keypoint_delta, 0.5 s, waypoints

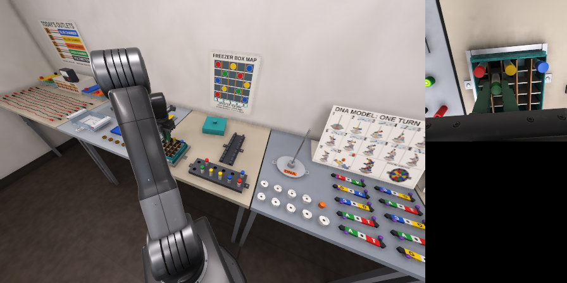R -252 563 654, 0 100 0, 91 0 -41, 17. Base. Camera 1443, 0 67 74, 100 0 0

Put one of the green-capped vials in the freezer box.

R501513499504501500495501503 B500500500
